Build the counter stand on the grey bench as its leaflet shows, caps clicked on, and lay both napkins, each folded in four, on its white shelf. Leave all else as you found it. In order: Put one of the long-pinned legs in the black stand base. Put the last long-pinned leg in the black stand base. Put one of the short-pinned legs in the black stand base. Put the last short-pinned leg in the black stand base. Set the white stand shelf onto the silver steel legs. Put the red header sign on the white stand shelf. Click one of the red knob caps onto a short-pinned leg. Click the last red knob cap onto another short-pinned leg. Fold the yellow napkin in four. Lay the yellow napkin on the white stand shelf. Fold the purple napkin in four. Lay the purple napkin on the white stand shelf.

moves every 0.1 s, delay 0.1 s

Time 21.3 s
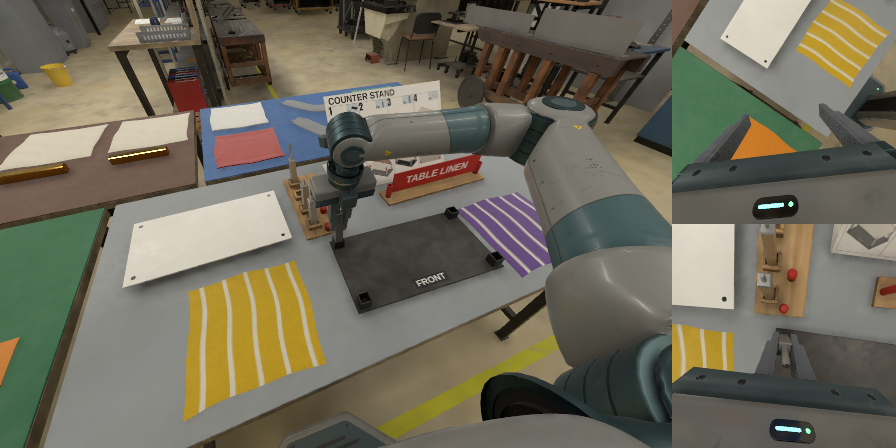C545 R501618366494598520595500532020e590550357 L370576282515594531590500456128e340547187

R501504499e500501501
R501509499e500503501
R501512499e500504501
R502514499500500500524
R502509499
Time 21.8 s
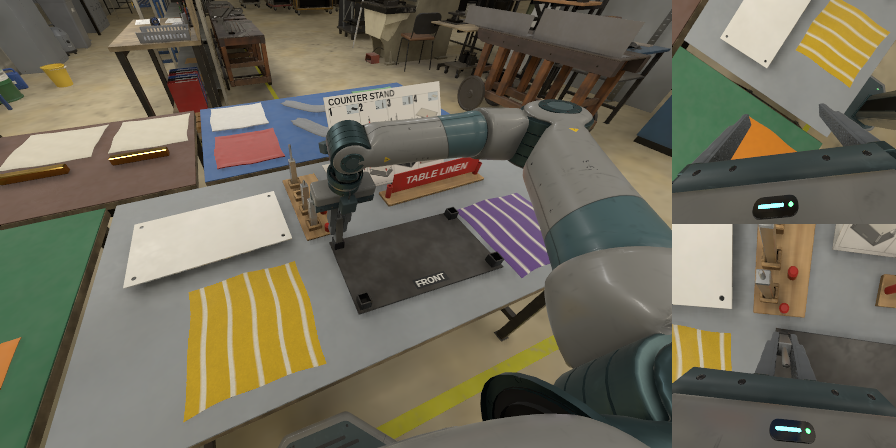C545 R501622366493598520595500532020e590552357 L370576282515594531590500456128e340547186

hold
hold
hold
hold
R501488498
R501474497
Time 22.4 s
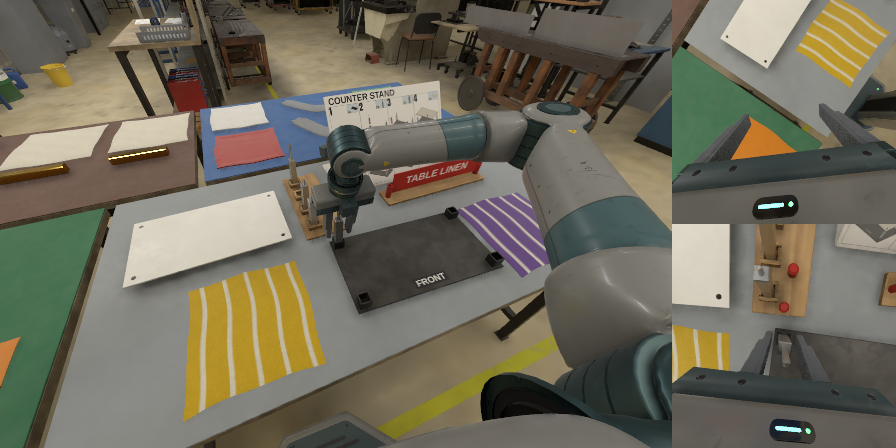C545 R501623366494598520595500532044e590553357 L370576282515594531590500456128e340547187

R501457499
R501449504
R496453520
R491464536
R485475549501500501500e483487504
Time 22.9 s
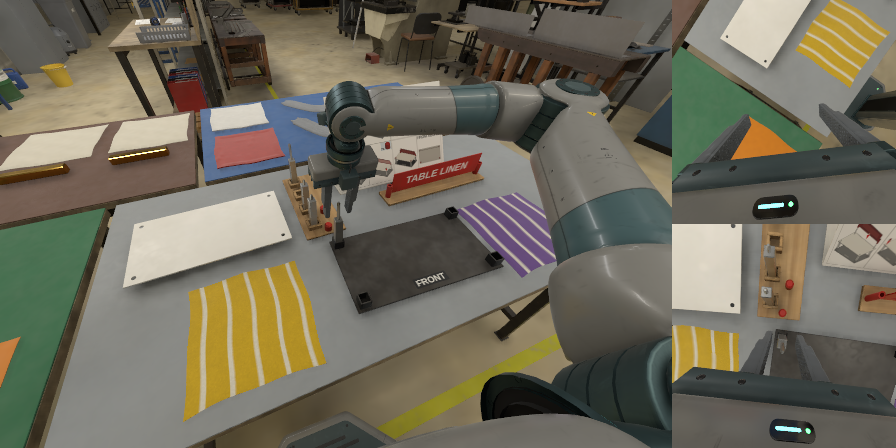C545 R500606370493598520595500532044e590544357 L370576282515594531590500456128e339547187

R482482555502500501500e477491506
R478484556504500502500e473494507
R475485556505499502500e470495507
R473487555507499502500
R470488555508499503500
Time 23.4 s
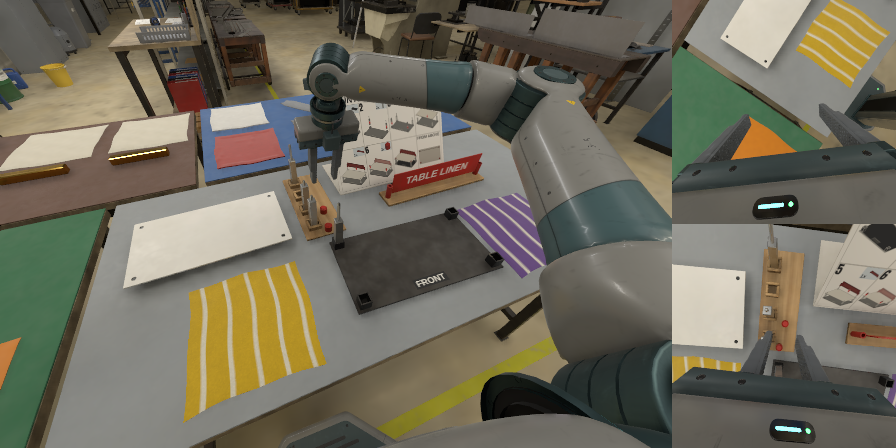C545 R489597396491597523594500533044e577540360 L370576282515594531590500456128e340547186

R468490554509499503500
R466491553510498504500
R465491552511498504500
R465491549511498504500
R468493542510498503500
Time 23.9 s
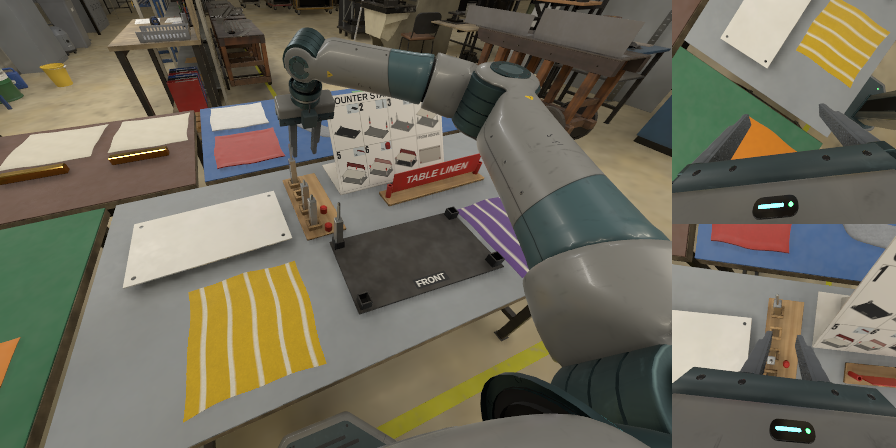C545 R474593419486593535594501535044e561540361 L370576282515594531590500456128e340547186

R474494534509499503500
R484496521
hold
hold
hold
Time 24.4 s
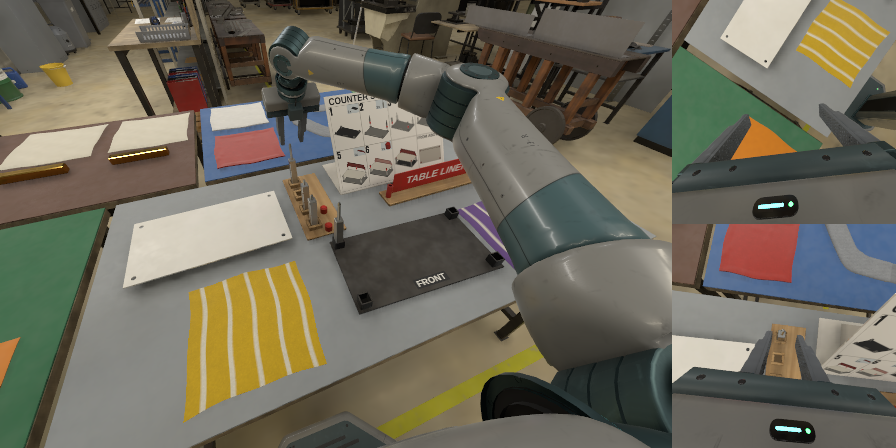C545 R467592428484590541593500536044e554540362 L370576282515594531590500456128e340547186

hold
hold
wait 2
R499510503
R497523508
R494540512500499500500
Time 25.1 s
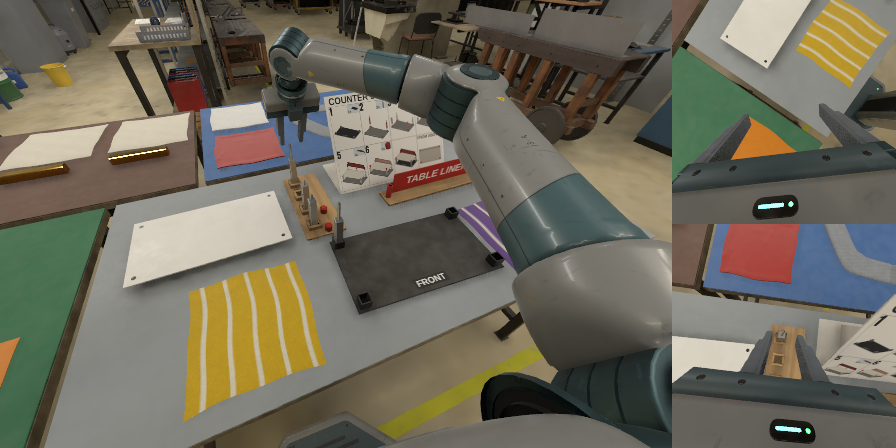C545 R466593428483589542593500536044e554541362 L370576282515594531590500456128e340547186

R493550515
R494553514
R496550510
R498542507
R499534504
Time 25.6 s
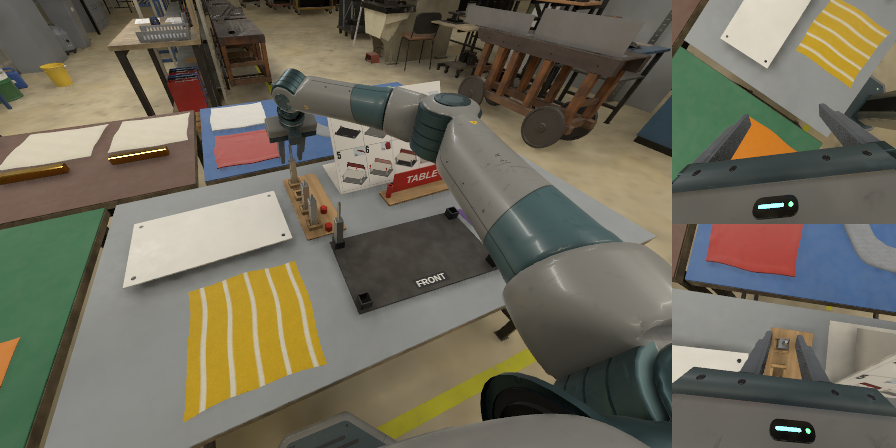C545 R463613434483589541593500537044e548552362 L370576282515594531590500456128e340547186

R500521502
hold
hold
R501499499501500500460
R501499499501500500460
